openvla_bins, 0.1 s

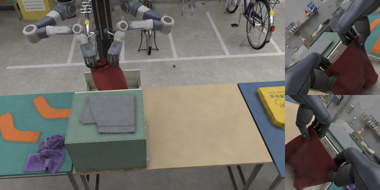R -317 -197 1650, 9 79 61, 47 51 -72, 1, tips 17 43 122, 21 60 126, 4 59 125, -13 55 122, -28 57 109. L -192 -209 1648, -3 79 61, 37 -56 74, 1, tips 17 -44 121, 21 -61 125, 4 -60 124, -12 -56 122, -27 -57 109. Base. Camera 2181, -2 -70 -71

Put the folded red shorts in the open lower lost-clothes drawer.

127 127 131 128 128 128 0 128 128 128 128 128 128 128 128 128 128 128 128 128 128 128 127 128 130 128 128 128 0 128 128 128 128 128 128 128 128 128 128 128 128 128 128 128 128 128 128
